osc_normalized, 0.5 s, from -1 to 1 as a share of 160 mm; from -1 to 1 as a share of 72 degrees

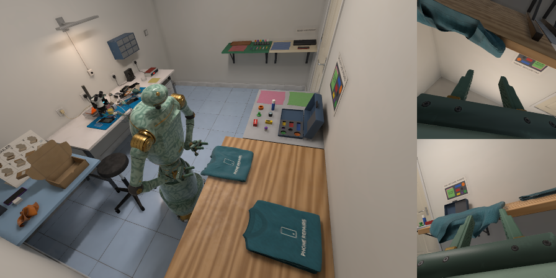R 305 -134 806, 91 21 36, 23 -97 -4, 50. L 303 126 811, 90 -21 37, 25 97 -6, 50. Base. Camera 863 -855 1884, -35 66 -67, 93 34 -14

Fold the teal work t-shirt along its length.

[0.032, 0.030, -0.040, 0.243, 0.067, 0.076, -0.21, 0.024, -0.035, -0.040, -0.236, 0.070, -0.077, -0.20, 0.000, 0.000, 0.000]
